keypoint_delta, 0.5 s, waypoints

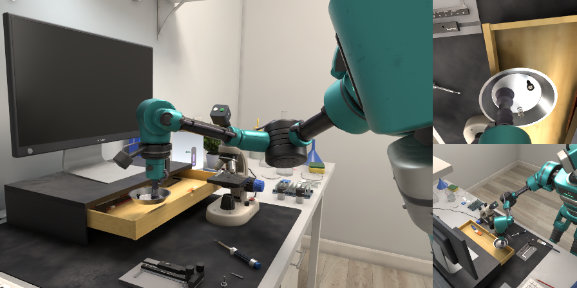R -124 234 665, 0 100 0, -96 0 29, 0. Camera 1079, 1 16 99, 100 -3 0

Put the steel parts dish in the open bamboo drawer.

R470523498498500500498500500
